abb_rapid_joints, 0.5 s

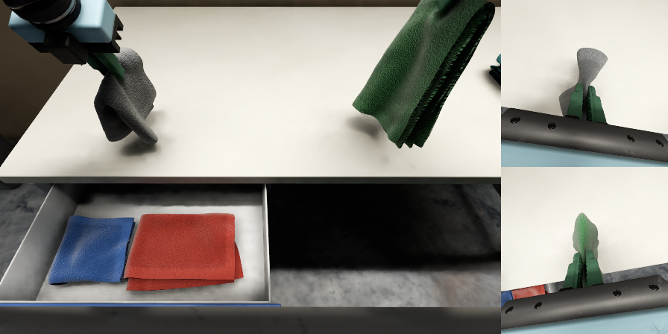R joints 145 48 -84 96 91 -96 47, 581 -277 1063, 37 1 -93, 1 -100 0, 8. L joints 132 48 -83 106 81 -89 57, 578 238 958, 37 0 -93, 0 -100 0, 8. Torso joints 313. Base. Head 0 56. Camera 214 0 1202, 56 0 -83, 0 -100 0
T_ROB_R: MoveAbsJ [145.4,48.5,-84.2,95.6,91.3,-96.0,46.9], vmax, fine, tool0;
T_ROB_R: g_MoveTo 8.1;
T_ROB_L: MoveAbsJ [132.1,48.1,-83.4,105.7,81.0,-89.4,56.9], vmax, fine, tool0;
T_ROB_L: g_MoveTo 7.8;
Set_torso [313.4];
Set_base [0.0,0.0,0.0];
Set_head [0.1,55.9];

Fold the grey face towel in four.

T_ROB_R: MoveAbsJ [145.5,48.2,-84.2,95.7,91.3,-96.2,47.2], vmax, fine, tool0;
T_ROB_R: g_MoveTo 4.0;
T_ROB_L: MoveAbsJ [132.1,48.5,-83.4,105.9,81.1,-89.3,56.7], vmax, fine, tool0;
T_ROB_L: g_MoveTo 0.2;
Set_base [-1.0,4.3,0.0];
Set_head [0.1,56.0];
